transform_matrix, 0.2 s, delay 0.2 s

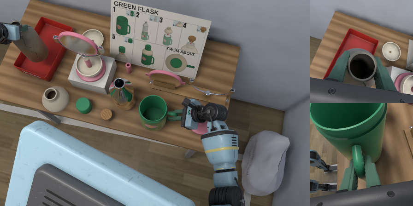R 515 -116 853, -6 72 -69, 100 8 0, 14. L 656 532 1048, 64 6 -77, 9 -100 -1, 42. Base. Camera 205 -124 2024, 28 7 -96, 25 -97 0
right matrix: -0.049 0.997 -0.057 0.515 0.686 0.076 0.724 -0.116 0.726 -0.004 -0.688 0.853; gripper: 0.014
left matrix: 0.763 0.093 0.639 0.656 0.068 -0.996 0.064 0.532 0.642 -0.006 -0.766 1.048; gripper: 0.042
base: 0.000 0.000 0.000

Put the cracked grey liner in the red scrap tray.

right matrix: -0.048 0.997 -0.059 0.515 0.685 0.076 0.724 -0.116 0.727 -0.006 -0.687 0.853; gripper: 0.000
left matrix: 0.765 0.095 0.638 0.661 0.063 -0.995 0.072 0.545 0.641 -0.014 -0.767 1.005; gripper: 0.032
